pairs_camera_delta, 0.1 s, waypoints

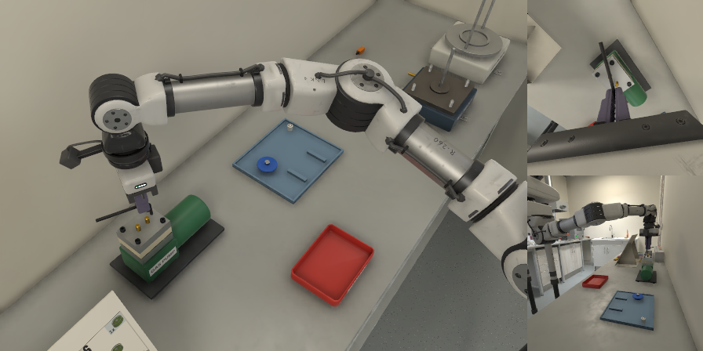R -211 48 851, -2 66 75, -44 -68 59, 4. Base. Camera 866, 3 -66 -75

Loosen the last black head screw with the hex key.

position x=+12 y=-7 z=+4 rotation rx=-1.1 ry=+35.7 rz=+40.2 grip=-4 | base forward=+0 left=+0 turn_left=+0.0
